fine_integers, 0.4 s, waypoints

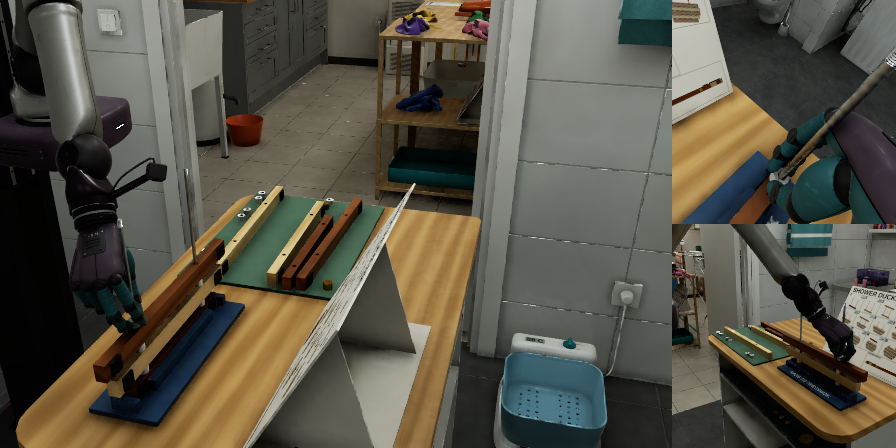R 498 -441 136, 25 9 -96, 34 -94 0, 8, tips 15 35 123, 24 55 125, 6 60 124, -10 43 56, -22 42 51. Base. Camera 1011 -1160 689, -26 86 -44, 96 28 0
49838,-44068,13649,-30232,-5312,-4151,754,1526,3494,12349,2417,5505,12501,562,5992,12434,-1044,4320,5561,-2203,4220,5097,0,0,0

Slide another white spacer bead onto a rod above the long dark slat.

49824,-44050,13639,-30228,-5306,-4150,2179,1518,2663,12385,2448,6692,12534,559,6870,12455,-1043,4220,5761,-2203,4120,5197,-3,13,0
